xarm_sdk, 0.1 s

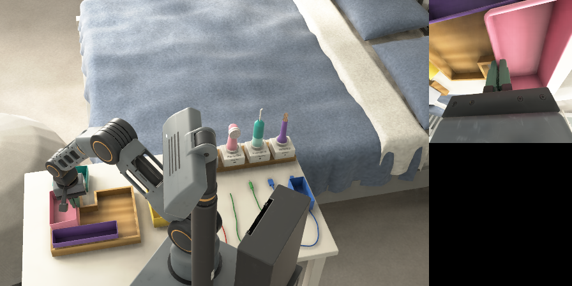R 551 -45 884, -8 -6 -100, 74 66 -10, 2. Base. Camera -406 783 2334, 34 -63 -70, -87 -49 3
arm.set_servo_cartesian([551.4, -45.3, 884.5, -174.4, -0.3, 131.7])
arm.set_gripper_position(21)
base.move(0.0, 0.0, 0.0)

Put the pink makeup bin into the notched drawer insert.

arm.set_servo_cartesian([550.4, -46.1, 880.4, -176.0, -0.6, 131.7])
arm.set_gripper_position(3)
